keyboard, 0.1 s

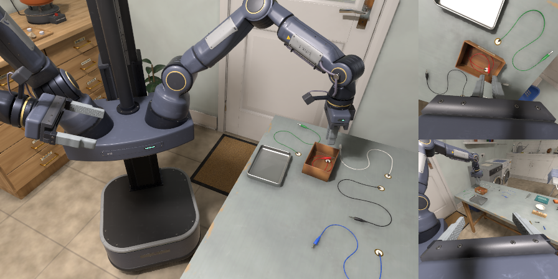R -255 404 517, 92 38 11, 14 -6 -99, 110. L 368 588 693, 7 100 -4, 14 3 99, 16. Camera 681, 0 65 76, 100 0 0

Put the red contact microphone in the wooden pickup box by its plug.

L> a7 r21 w3 k4 q2 l5 z24
